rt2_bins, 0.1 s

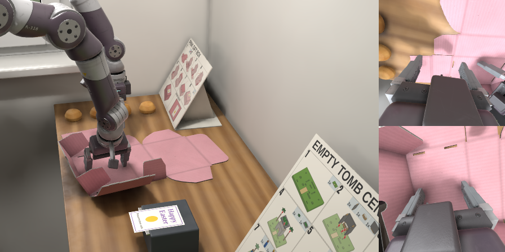R 429 -2 869, -3 43 -90, 100 7 0, 94. L 503 153 933, 0 -4 -100, -6 -100 4, 94. Base. Camera 173 -1297 1673, 32 83 -46, 93 -36 1

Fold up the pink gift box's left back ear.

0 128 128 128 128 128 128 0 132 127 120 127 128 136 0 128 128 128
